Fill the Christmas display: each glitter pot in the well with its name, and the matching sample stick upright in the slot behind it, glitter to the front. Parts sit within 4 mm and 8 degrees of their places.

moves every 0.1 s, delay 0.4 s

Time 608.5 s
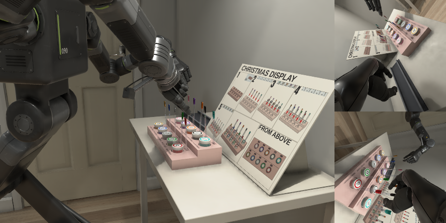C515 R510554447562576518472500596015t515526624i515568625m507543574r490540566l479539559e457469363 L513558548537592511472500596014t515474624i515433625m506456574r490460566l479461560e426544592

R500508498
R500511498
R500512498
R500512498
R500509499
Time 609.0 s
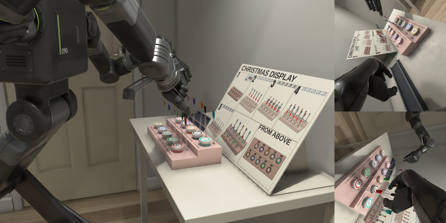C515 R510555447562576518472500596015t515526624i515568625m507543574r490540566l479539559e457470362 L513558548537592511472500596014t515474624i515433625m506456574r490460566l479461560e426544592

R499506499t500502500i500498500
R500502499m500500499
R500501498m500500498r500500498l500500499
R500499498t500503500i500497500m499500500r500500501l501500500
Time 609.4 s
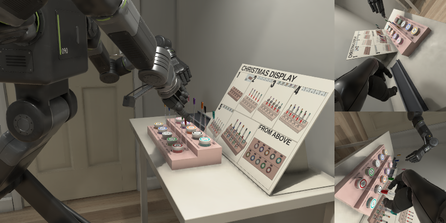C515 R510560446562576518472500596015t515526624i515568625m507543574r490540566l479539559e458475362 L513558548537592511472500596014t515474624i515433625m506456574r490460566l479461560e426544592

R500499497t500502500i500498500r500501500
Rm500500499r500500499l500500499
Rt500502500i500498500m500500501r500500501l500500501
Rt500501500m500501500r500500499l500500499
